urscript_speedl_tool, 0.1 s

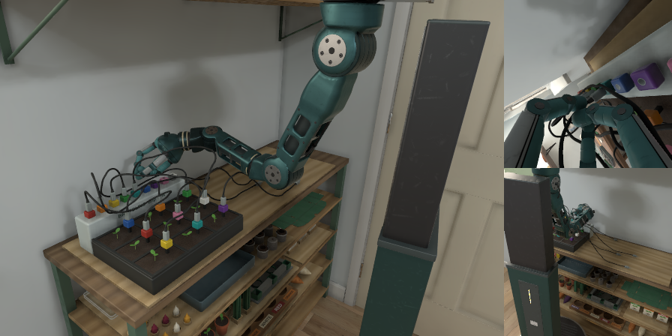R -320 453 952, -69 56 -47, 72 52 -45, 13, tips 0 -10 148, -11 -6 132, -19 11 152. Base. Camera 1476, 1 41 91, 100 -3 0

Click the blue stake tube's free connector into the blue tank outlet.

speedl(in_tool([0.050, 0.003, -0.193, 0.26, 0.68, -0.46]), a=5)
rq_move(229)
set_thumb([0.000, -0.020, 0.010])
set_index([0.000, 0.000, 0.000])
set_middle([0.000, 0.000, 0.000])
set_base([0.000, 0.000, 0.00])
